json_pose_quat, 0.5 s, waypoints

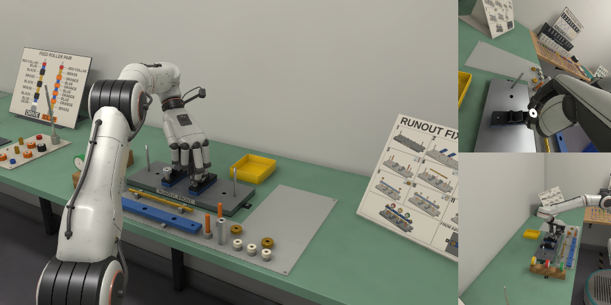R 619 151 62, -3 -2 -100, -51 -86 4, 17, tips 22 47 177, 34 85 178, 9 85 179, -14 60 80, -31 59 72. Base. Camera -307 -487 651, 79 45 -42, 49 -87 0
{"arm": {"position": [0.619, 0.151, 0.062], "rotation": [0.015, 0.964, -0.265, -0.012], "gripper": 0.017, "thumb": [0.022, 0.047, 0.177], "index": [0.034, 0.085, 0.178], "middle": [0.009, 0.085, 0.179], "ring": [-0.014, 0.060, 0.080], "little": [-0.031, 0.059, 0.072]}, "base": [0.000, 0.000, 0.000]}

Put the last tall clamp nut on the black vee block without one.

{"arm": {"rotation": [0.015, 0.964, -0.265, -0.011], "gripper": 0.027, "thumb": [0.022, 0.041, 0.177], "index": [0.034, 0.091, 0.178], "middle": [0.009, 0.092, 0.179], "little": [-0.031, 0.059, 0.073]}}
